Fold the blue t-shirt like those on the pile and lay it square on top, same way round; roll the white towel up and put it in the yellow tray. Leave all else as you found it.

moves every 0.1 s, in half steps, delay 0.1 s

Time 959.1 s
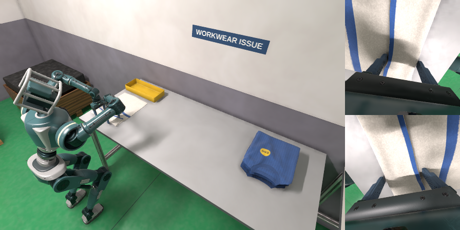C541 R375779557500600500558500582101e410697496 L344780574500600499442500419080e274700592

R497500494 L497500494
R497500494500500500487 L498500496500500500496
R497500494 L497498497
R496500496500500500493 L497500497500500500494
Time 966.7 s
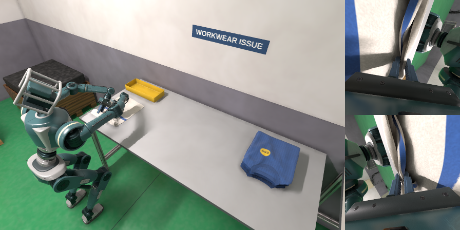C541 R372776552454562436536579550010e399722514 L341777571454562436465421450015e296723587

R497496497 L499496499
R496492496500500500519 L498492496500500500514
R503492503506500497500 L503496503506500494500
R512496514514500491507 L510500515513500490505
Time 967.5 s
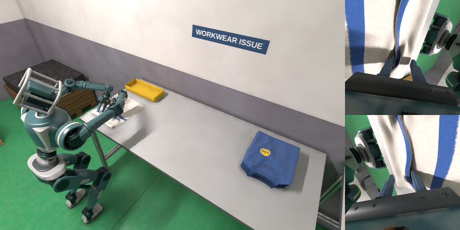C541 R374774555461574446543567561045e401716512 L343775574461574445457433440044e293717588

R507494510522500485500 L507492510522500483500
R503484503525500482503e519450468 L504484504525500482503
R500480500526500481500 L501478501525500482500
R500480500526500481500 L500478500525500482500
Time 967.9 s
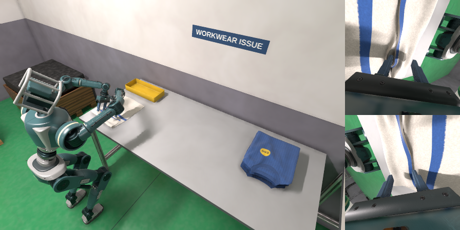C541 R375772557471587460550549571051e405708507 L345773575471587460449451429050e287710590

R501486501518500487500 L500484500518500487500
hold
R500500500
hold
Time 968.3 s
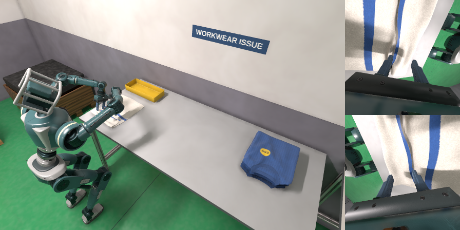C541 R375769557478593470554537576051e407702502 L344770575478593469446463425050e282705591

L500500500500500500500
hold
R501498499503500497506 L500498500503500497506
R503494497511500491500 L497494500511500491500e483478500
R504488493519500485508 L492488500518500487511
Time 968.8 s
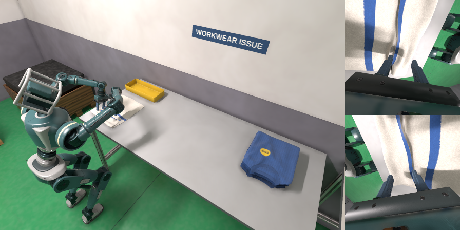C541 R375769557479593470554537576054e407701502 L344770575479593470446463424051e282705591

R504486490524500484500 L489484500522500485500
R501488490522500483507 L490486499524500484506
R495494485522500483500e503460465 L488492489525500482500
R488498480525500482506 L484498482525500482507
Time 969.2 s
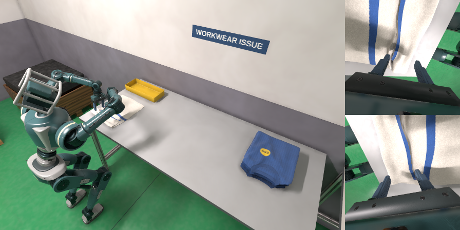C541 R376767555490598486557518580069e410695495 L343767575490598485443482420068e275698591

R485500478526500481500 L484500476525500482500e469466492
R485500481522500483500 L487500479521500484500e477466489
R491500489513500490500 L491500489513500490500e490482493
hold
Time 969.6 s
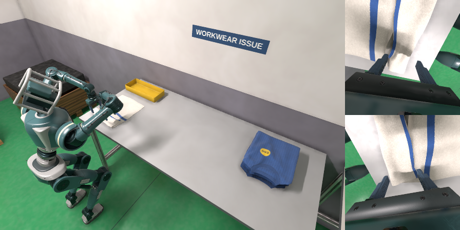C541 R373766550503600504558495582075e410687488 L339767571503600504442505419075e268691590

R500500500
hold
hold
R507512496497500503517 L486504514497500503497
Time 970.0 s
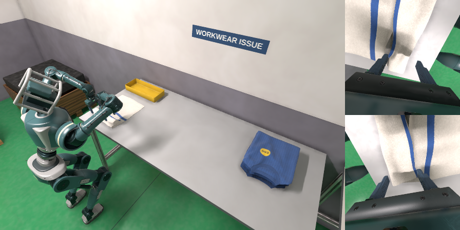C541 R372766550504600506558493581075e409686488 L339767571505600506442507419075e267690590

R515524490494500506533 L474510530494500506500
R520528488492500506500 L467512538492500506497
R518526490492500506500 L468512536492500506500
R511524494 L481508523496500504497
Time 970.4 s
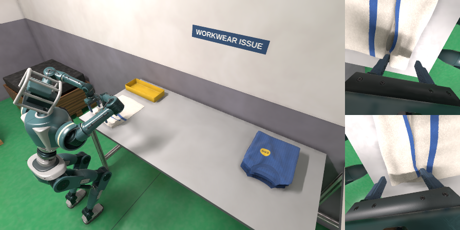C541 R376771548501600501558499582101e413691487 L333769577501600501442502419069e261694592

R504522498 L494506506
R500522500 L500504500500500500497
R499522499 L500504500
R500520500 L500504500500500500497
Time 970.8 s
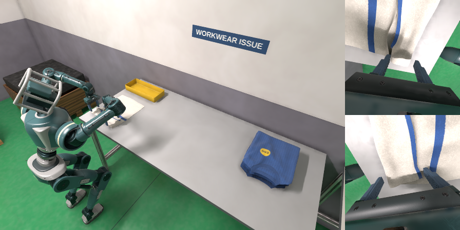C541 R377775548500600500558500582108e413693488 L332770579500600500442500419063e260695592

R500518500500500500497 L500504500
R499512499 L500504500500500500497
R496504496500500500497
R496500493 L500502500501500499497
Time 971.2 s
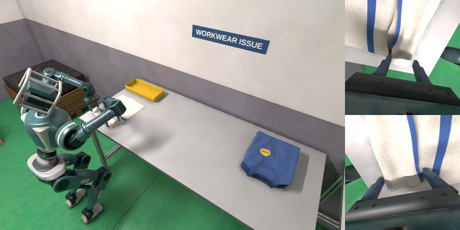C541 R376779547500600500558500582105e413694489 L332771579500600500442500419057e260695592

R497500494500500500497
R497500494e496492499 L500500500500500500497
R497500494500500500497 L500500500
R494498494 L500502500500500500497
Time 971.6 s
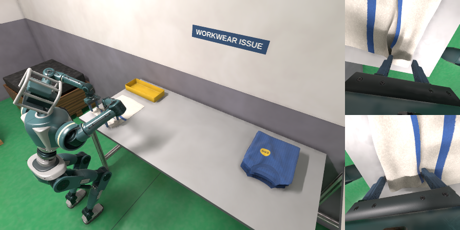C541 R376779546500600500558500582099e413694488 L332772579500600500442500419051e260696592

R496500496500500500497
R496500496
R497500494500500500497
R497500494 L500502500
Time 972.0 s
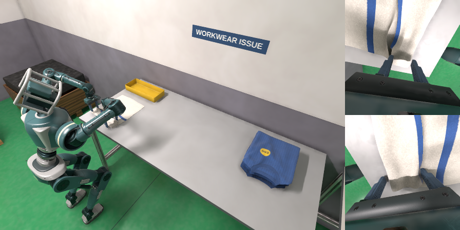C541 R375779545500600500558500582093e413693488 L332772579500600500442500419048e260696592

R496500493500500500497
R496500493 L500502500500500500503
R496500496500500500497
R496500496 L500502500500500500497
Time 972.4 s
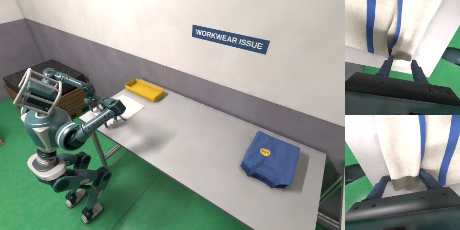C541 R374779543500600500558500582087e413693487 L332772579500600500442500419051e260696593

R497500494500500500497
R497498494
R496500493500500500497
R494500494 L500502500
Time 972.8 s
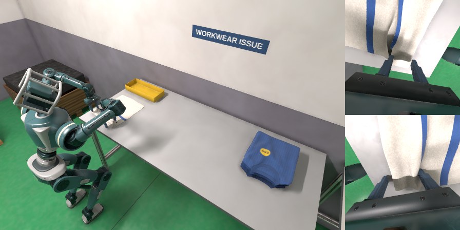C541 R373779542500600500558500582081e413692487 L332772579500600500442500419048e260696593

R496500496500500500497
hold
R501500499500500500497 L500500500500500500503
R501500499
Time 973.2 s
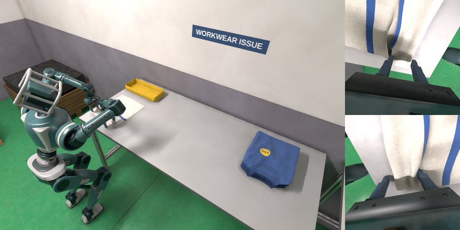C541 R372779542500600500558500582072e413692487 L332773579500600500442500419048e260696593

R500500500500500500497 L500500500500500500497
hold
R500500500500500500497
hold
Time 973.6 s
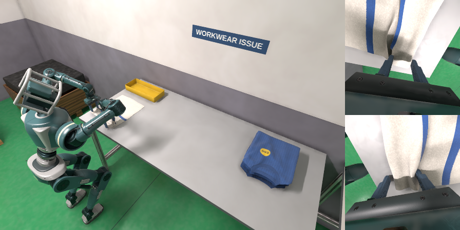C541 R372779541500600500558500582069e413692487 L332773579500600500442500419048e260696593

R500500500500500500497
hold
R500500500500500500497 L500500500500500500503
hold
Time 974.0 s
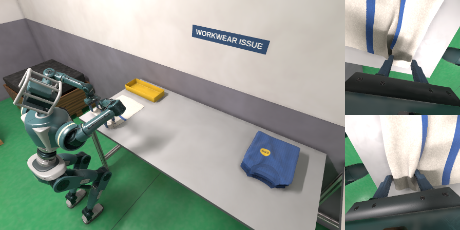C541 R372779541500600500558500582060e413692487 L332773579500600500442500419048e260696593

R500500500500500500497 L500500500500500500497
hold
R500500500500500500497
hold
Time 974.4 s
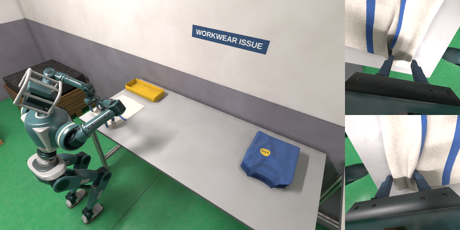C541 R372779541500600500558500582057e413692487 L332773579500600500442500419048e260696593

R500500500500500500497
L500500500501500499500
R500500500500500500497 L503502503511500491500e496486496
L504502507521500487500
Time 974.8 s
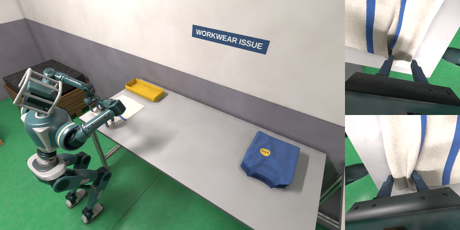C541 R372779541500600500558500582051e413692487 L332773579501600500442501419048e260696593

R499500499500500500497 L504500507525500482500
L504500507525500482505
R500500500 L504500507525500482500
L506502506524500484500
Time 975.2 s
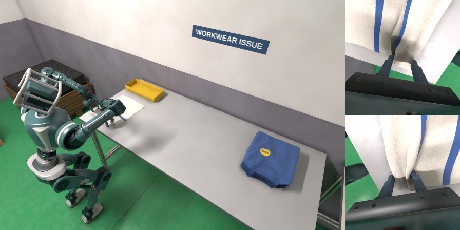C541 R372779541500600500558500582045e413692487 L333773580512598518443522421049e258693591

L503508503518500487497
L500512500513500490500
R500500500500500500504 L499516499511500491500e507500498
L500516497510500493500
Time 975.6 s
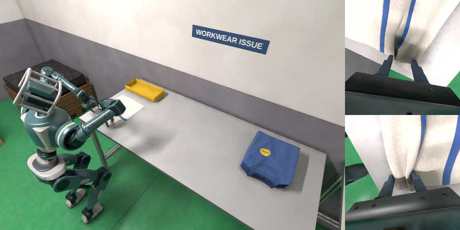C541 R372779541500600500558500582045e413692487 L333775581522592531446538425050e258692591

L497508492507500496500
R500500500500500500497 L491502489
L490502487500500500506
L490502487499500501504
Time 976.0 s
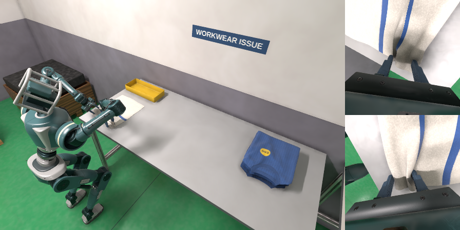C541 R372779541500600500558500582047e413692487 L333776580526590536448544427050e259692591

L490500487
L490502487
L490502487
L491502489
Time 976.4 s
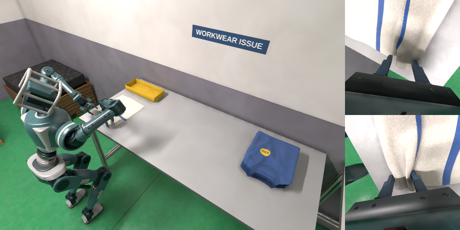C541 R372779541500600500558500582046e413692487 L331776577525590536448544427053e259692591

L496502493
hold
hold
L500502500499500501506
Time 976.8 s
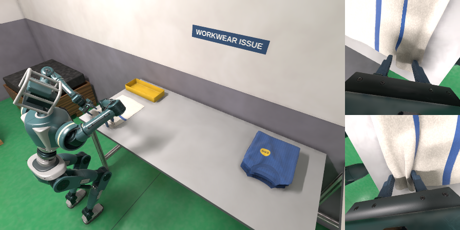C541 R372779541500600500558500582046e413692487 L329776575525590536448544427053e259692591

L500504503490500507500
L502506504482500513509
L503508506478500515500
L503510506476500516500
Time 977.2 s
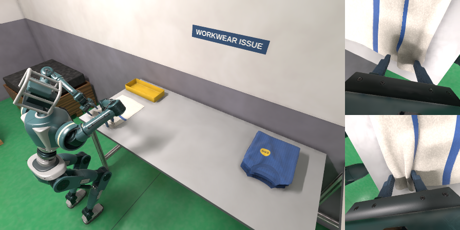C541 R372779541500600500558500582046e413692487 L330777576520594528446534423064e258692591

L502510504475500518500
L501512501474500519500e513512504
L500512500474500519500e514514505
L500510500476500516497e516518507
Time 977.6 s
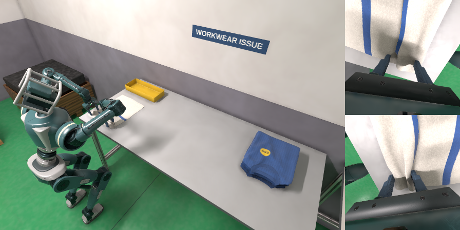C541 R372779541500600500558500582046e413692487 L330779577506599509443511419064e260694592

L499506499485500510500e510512504
L498504496494500503497
L497502494500500500497
L496500496501500499497
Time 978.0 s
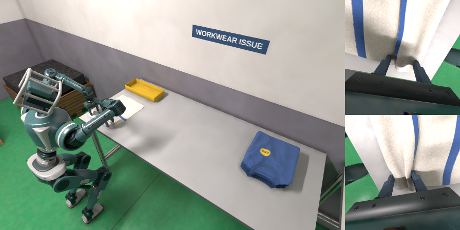C541 R372779541500600500558500582046e413692487 L330780576500600500442500418058e262697593

L496500496500500500497
L497500494500500500497
L497502494500500500497
L497502494500500500497
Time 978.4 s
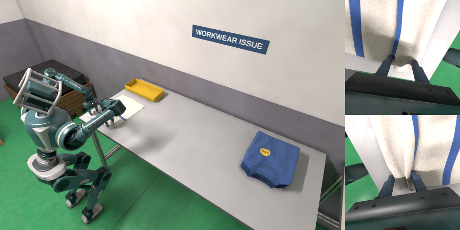C541 R372779541500600500558500582046e413692487 L329780575500600500442500418051e261697593

L496500496500500500497
L496500496500500500497
L496502496500500500497
L497502494500500500497
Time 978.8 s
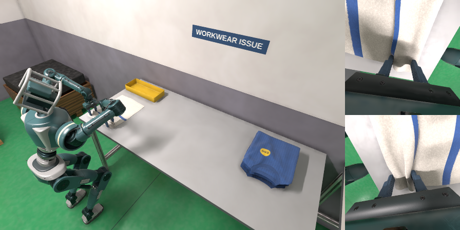C541 R372779541500600500558500582046e413692487 L328780574500600500442500418045e261697593

L497500494500500500497
L497500494500500500497
L496502496500500500497
L497502497500500500497
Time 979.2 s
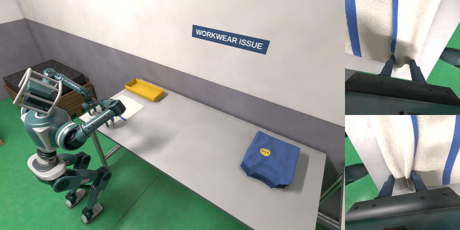C541 R372779541500600500558500582046e413692487 L327780573500600500442500418039e260696593

L497500497500500500497
L499500499500500500497
L500500500500500500497
L500502500500500500497
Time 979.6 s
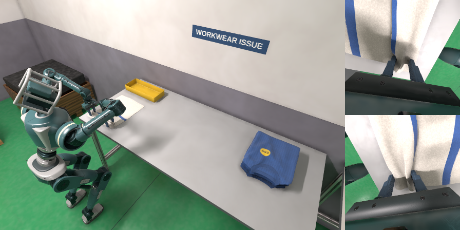C541 R372779541500600500558500582046e413692487 L327780572500600500442500418033e260696593

L500502500500500500497
L500500500500500500497
L500500500500500500493
L501500501493500504500
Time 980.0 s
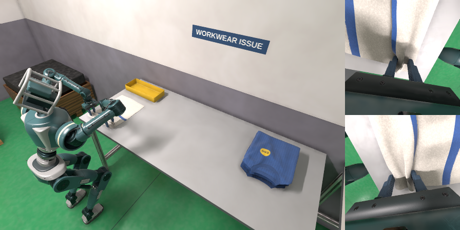C541 R372779541500600500558500582046e413692487 L327780572500600500442500418024e260696593

L500500500483500512503
L500498500478500517500
L500496500474502519508
L497498497479502513500
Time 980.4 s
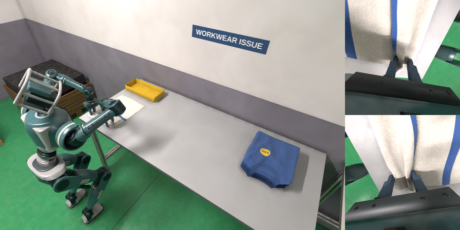C541 R372779541500600500558500582046e413692487 L327779572488598484443480420034e263700594

L496498493492500506509e506500500
L494498492e500490497
L496498493
L496502496507500496497
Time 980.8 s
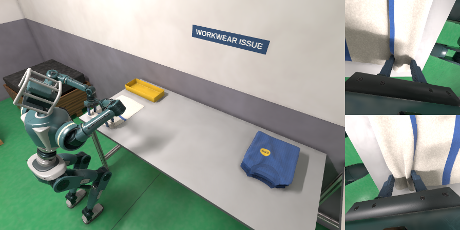C541 R372779541500600500558500582046e413692487 L326779571486597480444476421043e264700594

L497504497518500487500
L499506499526500481500
L501506499528500480500
L501506499521500484497
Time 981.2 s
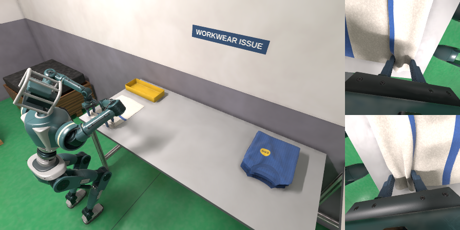C541 R372779541500600500558500582046e413692487 L326779570496600495442493419040e261697593

L499506499510500493492
L494508497
L497504497500500500497
L496502496
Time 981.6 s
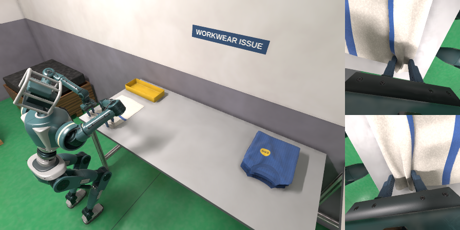C541 R372779541500600500558500582046e413692487 L325780570501600501442502419029e259695592

L496502496500500500496
L496502496
L497502497500500500496
L496502496e503494497
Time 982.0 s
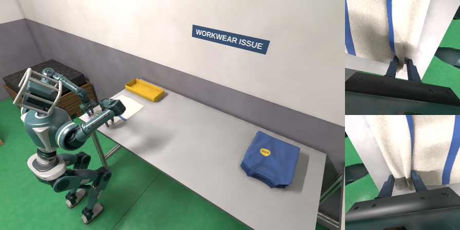C541 R372779541500600500558500582046e413692487 L325780569502600501442502419022e259695592

L497502497
L498502496
hold
hold
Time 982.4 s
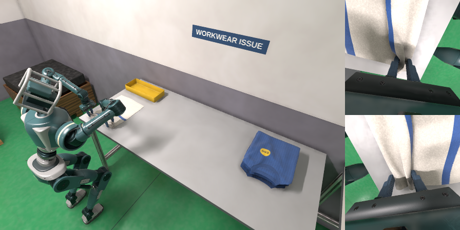C541 R372779541500600500558500582046e413692487 L324780568502600502442502419021e259694592

R500498500
R500492500 L499502499504500498500
R501486501 L499500499507500496500
R501484501 L499498499508500494500
R500486503501500499497 L500498500510500493500
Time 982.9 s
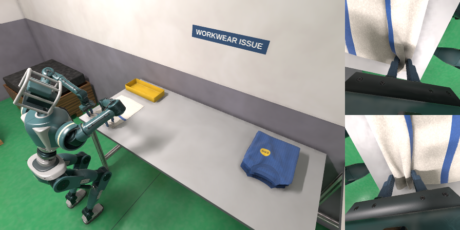C541 R372778541500600500558500582046e413692486 L324780568503600504442506419021e259694592

R503492506511500491500 L500498500515500490500
R507498510522500483497 L499500499521500487500
R509502511528500480500e486472495 L499498499522500485500
R507502510526500481497e486474497 L499498499519500485500
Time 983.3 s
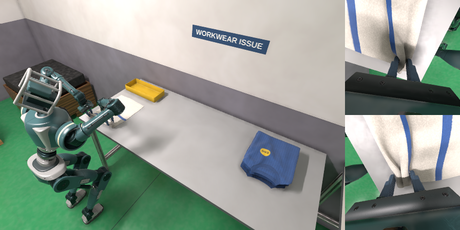C541 R373776543508599511557486581040e412687485 L324779568513598518443522421021e258691591

R504500507517500488500e493486499 L500500500513500490500
R501498501506500497497e496492499
Re499498499
R500500500500500500497 L500500500500500500494
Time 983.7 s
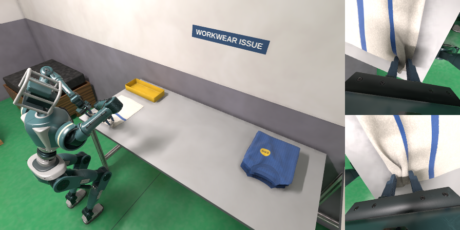C541 R374776544515597521556474579034e410685484 L324779568518595525445531423021e258690590

L500500500
R500500500500500500497
hold
R500500500500500500497
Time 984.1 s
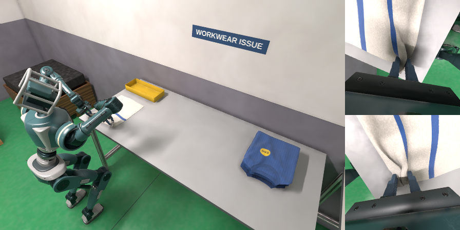C541 R374776544515597521556474579028e411685484 L324779568518595525445531423015e258690590

hold
R501500501500500500497
L500502500500500500504
R500502500500500500497
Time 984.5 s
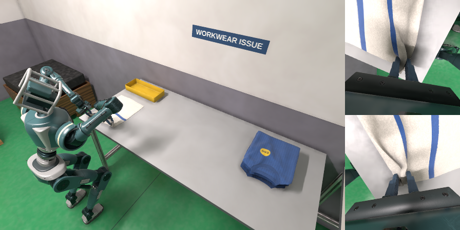C541 R374776544515597521556474579022e411685484 L324779568518595525445531423015e258690590

L499500499499500501497
hold
hold
hold
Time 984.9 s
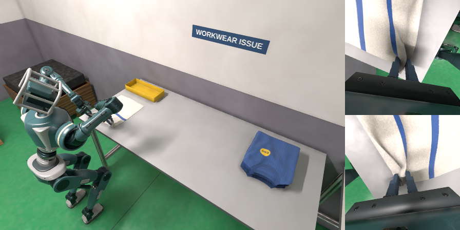C541 R374776544515597521556474579020e411685484 L324779568518595525445530423016e258690590

R500500500500500500497 L500502500501500499494
hold
R500500500500500500497
hold
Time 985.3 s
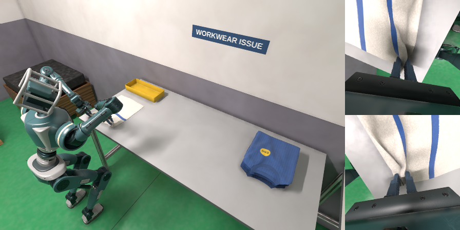C541 R374776544515597521556474579014e411685484 L324779568519595525445531423011e258690590

R501500501500500500497
hold
R500500500500500500497 L500500500499500501497
L500500500499500501497
